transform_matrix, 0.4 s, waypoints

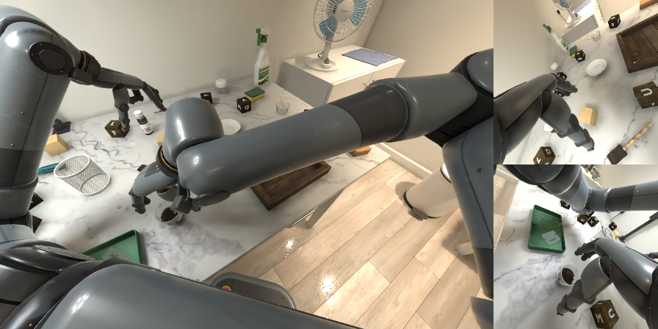R 251 221 104, -1 -1 -100, -16 99 -1, 96, tips 17 -13 122, 29 106 123, 6 107 125, -13 40 66. L 465 392 175, -1 1 -100, -96 29 1, 96, tips 17 13 122, 29 -102 125, 6 -107 125, -13 -40 67. Base. Head 13 50. Camera 126 17 441, 63 14 -76, 22 -98 0
right matrix: -0.987 -0.158 -0.006 0.251 -0.158 0.987 -0.012 0.221 0.008 -0.010 -1.000 0.104; gripper: 0.096; thumb: 0.017 -0.013 0.122; index: 0.029 0.106 0.123; middle: 0.006 0.107 0.125; ring: -0.013 0.040 0.066
left matrix: -0.292 -0.956 -0.006 0.465 -0.956 0.292 0.007 0.392 -0.005 0.008 -1.000 0.175; gripper: 0.096; thumb: 0.017 0.013 0.122; index: 0.029 -0.102 0.125; middle: 0.006 -0.107 0.125; ring: -0.013 -0.040 0.067
base: 0.000 0.000 0.000
head: 0.219 0.866

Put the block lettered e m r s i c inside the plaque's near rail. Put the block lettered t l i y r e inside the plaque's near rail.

right matrix: -0.987 -0.158 -0.006 0.250 -0.158 0.987 -0.012 0.222 0.007 -0.011 -1.000 0.104; middle: 0.006 0.106 0.125
left matrix: -0.292 -0.956 -0.005 0.464 -0.956 0.292 0.007 0.393 -0.005 0.007 -1.000 0.175; index: 0.029 -0.106 0.123; middle: 0.006 -0.107 0.124; ring: -0.013 -0.040 0.066
base: 0.000 0.000 -0.088
